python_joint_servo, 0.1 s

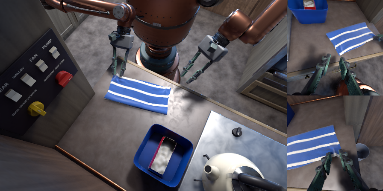R joints 87 42 -72 130 -132 91 91, 501 -1 28, 65 15 -74, 23 -97 0, 28. L joints 35 139 -55 144 -52 10 -21, 404 316 98, 56 -27 -78, -44 -90 0, 32. Torso joints 334. Camera 847 336 758, -36 -20 -91, -49 87 0
right.servo_j([1.526, 0.739, -1.250, 2.261, -2.312, 1.587, 1.596])
right.gripper.move(0.028)
left.servo_j([0.616, 2.430, -0.954, 2.512, -0.912, 0.180, -0.367])
left.gripper.move(0.032)
torso.move(0.334)

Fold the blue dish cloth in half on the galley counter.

right.servo_j([1.526, 0.738, -1.251, 2.259, -2.313, 1.586, 1.596])
right.gripper.move(0.013)
left.servo_j([0.615, 2.429, -0.954, 2.512, -0.912, 0.179, -0.367])
